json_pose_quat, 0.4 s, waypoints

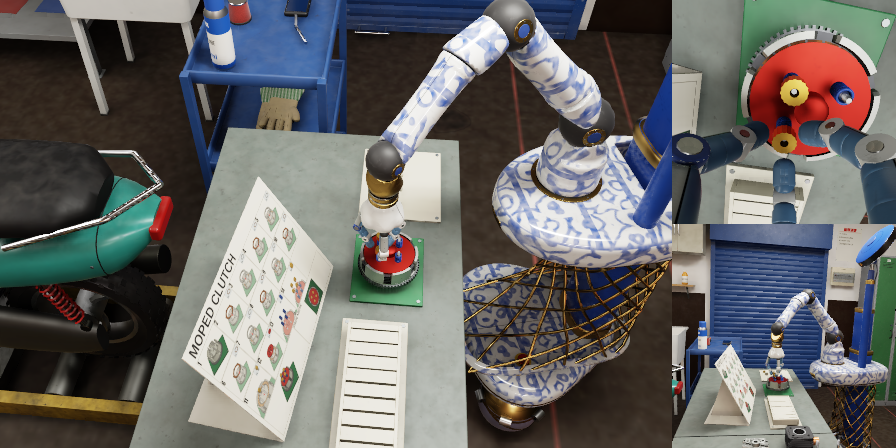R 522 124 113, 0 0 -100, -82 57 0, 26, tips 0 -21 147, 19 10 146, -18 11 146. Base. Camera 735 972 1212, -9 -64 -76, -99 15 -1
{"arm": {"position": [0.522, 0.124, 0.113], "rotation": [0.001, -0.465, 0.886, 0.000], "gripper": 0.026, "thumb": [0.000, -0.021, 0.147], "index": [0.019, 0.010, 0.146], "middle": [-0.018, 0.011, 0.146]}, "base": [0.000, 0.000, 0.000]}

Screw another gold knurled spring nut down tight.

{"arm": {"position": [0.522, 0.124, 0.111], "rotation": [0.000, -0.810, 0.587, -0.001], "index": [0.018, 0.010, 0.146], "middle": [-0.018, 0.010, 0.146]}}
